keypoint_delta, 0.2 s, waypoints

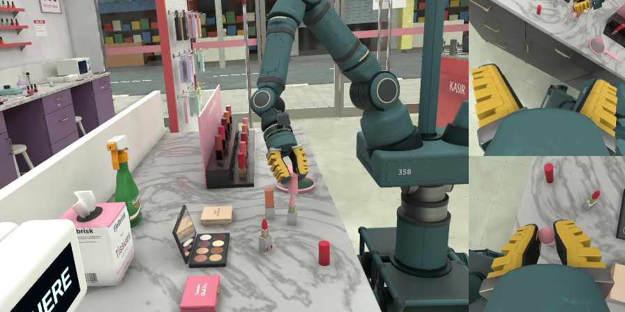R 109 330 892, 20 72 -66, -96 0 -30, 16. L 574 105 870, -74 66 -14, -29 -11 95, 87. Camera 454, -2 29 96, 100 7 0

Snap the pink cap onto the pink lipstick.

R498511507492502499506502503 L500500500498500503501501495
